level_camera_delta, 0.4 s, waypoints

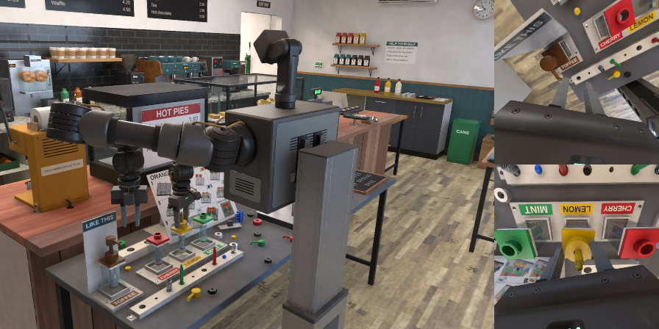R -232 696 1484, 0 100 -1, -42 -1 -91, 49. L -357 583 1230, -1 100 0, 98 1 18, 28. Base. Camera 856, 1 29 96, 100 -3 0

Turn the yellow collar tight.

R500500499501390500500 L500500501500500499500 B500500500
